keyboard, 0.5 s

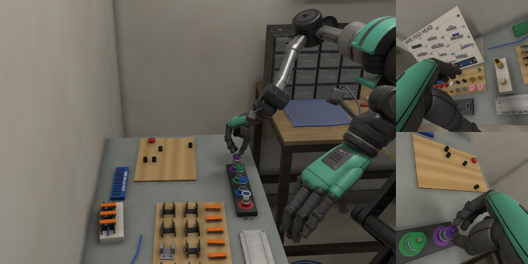R 118 739 1292, -1 100 0, -81 0 58, 10, tips 15 34 124, 24 59 125, 6 59 125, -10 40 66, -21 39 60. L 195 506 655, 0 100 0, 90 0 44, 96, tips 15 12 123, 21 -106 124, 4 -106 125, -13 -107 122, -28 -104 102. Base. Camera 827, 0 47 89, 100 0 0

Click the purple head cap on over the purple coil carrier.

R> d1 f13 x8 thumb 0 1 1 index 0 -2 1 middle 0 -2 1 ring 0 -1 1
